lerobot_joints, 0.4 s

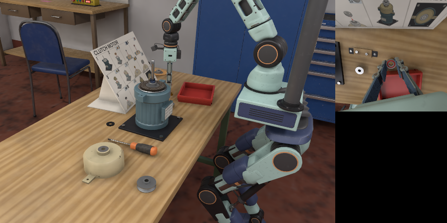R joints 6 33 -8 110 7 38 -40, 481 -97 67, 0 0 -100, 38 -92 0, 28. Torso joints 265. Base. Camera -41 1136 606, 35 -82 -46, -91 -41 4
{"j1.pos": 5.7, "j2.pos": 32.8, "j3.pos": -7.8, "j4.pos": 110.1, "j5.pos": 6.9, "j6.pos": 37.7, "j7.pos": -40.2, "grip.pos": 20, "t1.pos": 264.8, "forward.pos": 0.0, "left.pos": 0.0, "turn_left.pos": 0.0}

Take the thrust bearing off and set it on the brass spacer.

{"j1.pos": 7.1, "j2.pos": 36.6, "j3.pos": -6.9, "j4.pos": 112.1, "j5.pos": 7.7, "j6.pos": 31.9, "j7.pos": -41.2, "grip.pos": 0, "t1.pos": 264.8, "forward.pos": -0.1, "left.pos": 0.1, "turn_left.pos": 0.0}
